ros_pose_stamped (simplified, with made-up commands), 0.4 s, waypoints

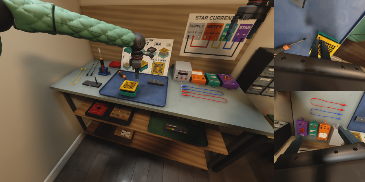R 671 -586 1147, 0 0 -100, 0 100 0, 110. L 730 -77 913, 0 0 -100, -99 16 0, 8. Camera 146 -14 1260, 78 -8 -62, -11 -99 0
right_pose: {position: {x: 0.6713, y: -0.5859, z: 1.1468}, orientation: {x: 0.000, y: -1.000, z: -0.001, w: 0.001}}
right_gripper: {position: 0.1100}
left_pose: {position: {x: 0.7299, y: -0.0774, z: 0.9131}, orientation: {x: -0.648, y: 0.762, z: -0.001, w: 0.002}}
left_gripper: {position: 0.0082}

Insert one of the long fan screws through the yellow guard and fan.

right_pose: {position: {x: 0.6714, y: -0.5859, z: 1.1466}, orientation: {x: 0.000, y: -1.000, z: 0.000, w: 0.000}}
left_pose: {position: {x: 0.7303, y: -0.0775, z: 0.9054}, orientation: {x: -0.646, y: 0.763, z: -0.001, w: 0.002}}
left_gripper: {position: 0.0074}
